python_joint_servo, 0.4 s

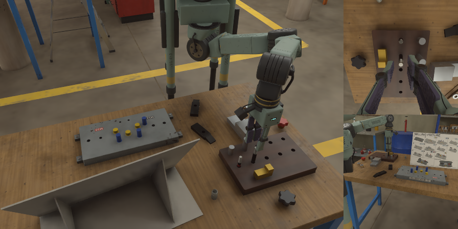R joints -49 108 80 78 74 104 43, 787 76 125, 0 0 -100, -97 -25 0, 28. Torso joints 558. Base. Camera 1359 -198 731, -76 3 -65, 6 100 -2
arm.servo_j([-0.855, 1.893, 1.389, 1.353, 1.284, 1.807, 0.752])
arm.gripper.move(0.028)
torso.move(0.558)
base.move(0.000, 0.000, 0.000)

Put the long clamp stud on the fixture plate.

arm.servo_j([-0.864, 1.868, 1.405, 1.386, 1.301, 1.779, 0.739])
